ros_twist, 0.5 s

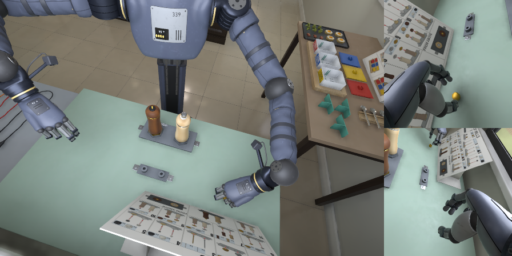R 471 -299 192, 0 0 -100, 64 77 0, 34, tips 15 22 125, 24 71 125, 7 71 125, -10 41 66, -22 39 59. L 618 226 57, -6 -2 -100, -29 96 0, 42, tips 15 -18 124, 24 -75 125, 6 -75 125, -10 -40 67, -22 -39 59. Base. Camera 788 42 711, -55 8 -83, 1 100 9

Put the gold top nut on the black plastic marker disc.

right_twist: {linear: {x: 0.000, y: 0.000, z: 0.000}, angular: {x: 0.00, y: 0.00, z: 0.00}}
right_gripper: {position: 0.034}
right_thumb: {thumb_x: 0.000, thumb_y: 0.000, thumb_z: 0.000}
right_index: {index_x: 0.000, index_y: 0.000, index_z: 0.000}
right_middle: {middle_x: 0.000, middle_y: 0.000, middle_z: 0.000}
right_ring: {ring_x: 0.000, ring_y: 0.000, ring_z: 0.000}
right_little: {little_x: 0.000, little_y: 0.000, little_z: 0.000}
left_twist: {linear: {x: 0.010, y: 0.005, z: -0.012}, angular: {x: 0.03, y: -0.09, z: -0.06}}
left_gripper: {position: 0.042}
left_thumb: {thumb_x: 0.000, thumb_y: 0.000, thumb_z: 0.000}
left_index: {index_x: 0.000, index_y: 0.000, index_z: 0.000}
left_middle: {middle_x: 0.000, middle_y: 0.000, middle_z: 0.000}
left_ring: {ring_x: 0.000, ring_y: 0.000, ring_z: 0.000}
left_little: {little_x: 0.000, little_y: 0.000, little_z: 0.000}
cmd_vel: {linear: {x: 0.000, y: 0.000}, angular: {z: 0.000}}
